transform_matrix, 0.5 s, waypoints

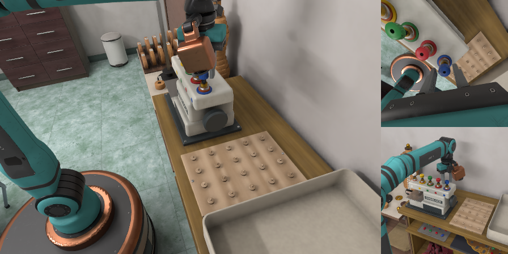R 580 -162 227, 0 0 -100, 68 -73 0, 39. Camera 300 -634 530, 32 67 -67, 87 -49 -8
matrix: 0.733 0.680 -0.002 0.580 0.680 -0.733 0.001 -0.162 -0.001 -0.002 -1.000 0.227; gripper: 0.039

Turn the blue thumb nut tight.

matrix: 0.735 0.678 -0.002 0.580 0.678 -0.735 0.001 -0.162 -0.001 -0.002 -1.000 0.287
